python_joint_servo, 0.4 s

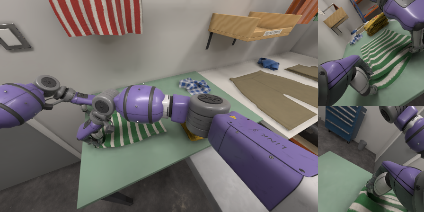R joints 103 -7 -88 75 88 -56 -28, 390 255 827, 0 0 -100, -26 96 0, 0, tips 12 41 124, 21 48 125, 1 50 126, -13 47 122. L joints 88 58 -59 70 110 -69 -69, 555 325 822, 1 -3 -100, -36 93 -3, 28, tips 15 -25 124, 21 -68 126, 4 -68 125, -12 -69 122. Torso joints 367. Base. Head 0 45. Camera 186 0 1248, 71 0 -71, 0 -100 0
right.servo_j([1.798, -0.129, -1.544, 1.316, 1.539, -0.972, -0.484])
right.gripper.move(0.000)
right.move_thumb(0.012, 0.041, 0.124)
right.move_index(0.021, 0.048, 0.125)
right.move_middle(0.001, 0.050, 0.126)
right.move_ring(-0.013, 0.047, 0.122)
left.servo_j([1.536, 1.018, -1.033, 1.224, 1.915, -1.208, -1.203])
left.gripper.move(0.028)
left.move_thumb(0.015, -0.025, 0.124)
left.move_index(0.021, -0.068, 0.126)
left.move_middle(0.004, -0.068, 0.125)
left.move_ring(-0.012, -0.069, 0.122)
torso.move(0.367)
base.move(0.000, 0.000, 0.000)
head.move(-0.001, 0.784)

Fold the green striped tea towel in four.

right.servo_j([1.797, -0.131, -1.544, 1.312, 1.540, -0.971, -0.487])
right.move_thumb(0.020, 0.073, 0.106)
right.move_index(0.019, 0.027, 0.114)
right.move_middle(0.004, 0.039, 0.120)
left.servo_j([1.525, 1.017, -1.058, 1.208, 1.962, -1.174, -1.244])
left.move_index(0.020, -0.067, 0.126)
left.move_middle(0.004, -0.069, 0.126)
